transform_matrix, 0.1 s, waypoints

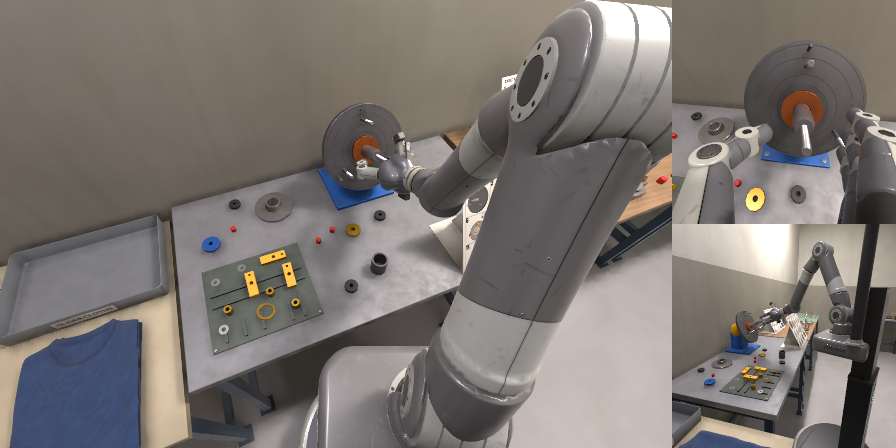R 653 52 1111, 80 42 -43, 45 -89 -4, 95, tips 0 -28 174, 30 90 178, 0 90 178, -30 90 178. Base. Head 0 54. Camera 14 157 1694, 59 0 -81, 0 -100 0
matrix: 0.403 0.448 0.798 0.653 0.157 -0.893 0.422 0.052 0.902 -0.044 -0.430 1.111; gripper: 0.095; thumb: 0.000 -0.028 0.174; index: 0.030 0.090 0.178; middle: 0.000 0.090 0.178; ring: -0.030 0.090 0.178
base: 0.000 0.000 0.000
head: -0.001 0.940

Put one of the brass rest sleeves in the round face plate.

matrix: 0.394 0.449 0.802 0.650 0.149 -0.892 0.426 0.050 0.907 -0.048 -0.419 1.115; gripper: 0.106; thumb: 0.000 -0.066 0.176; index: 0.030 0.069 0.179; middle: 0.000 0.069 0.179; ring: -0.030 0.069 0.179
